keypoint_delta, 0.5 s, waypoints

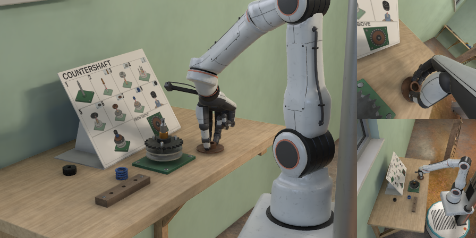R 88 622 1744, 0 100 0, 33 0 94, 30, tips 21 41 176, 34 91 178, 8 92 178, -14 57 86, -30 57 78. Base. Camera 652, -1 30 95, 100 2 0

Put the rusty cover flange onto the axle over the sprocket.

R476404484505500514495499486t503530490i498486496m500485494r499502494l499502494 B500500500
